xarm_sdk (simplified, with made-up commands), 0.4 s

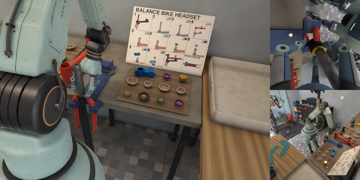R 287 120 49, -45 9 -89, -87 18 46, 52, tips 0 -39 147, 27 17 144, -26 18 145. Base. Camera -195 -296 598, 70 28 -66, 40 -92 4
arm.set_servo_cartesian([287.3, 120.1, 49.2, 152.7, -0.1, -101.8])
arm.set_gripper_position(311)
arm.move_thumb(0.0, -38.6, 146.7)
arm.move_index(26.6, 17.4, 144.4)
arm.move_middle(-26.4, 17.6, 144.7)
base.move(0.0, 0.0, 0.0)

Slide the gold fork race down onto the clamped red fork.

arm.set_servo_cartesian([286.7, 119.8, 49.7, 152.6, 0.0, -101.8])
arm.set_gripper_position(226)
arm.move_thumb(0.0, -38.8, 146.7)
arm.move_index(21.8, 20.1, 143.1)
arm.move_middle(-18.6, 20.0, 142.6)
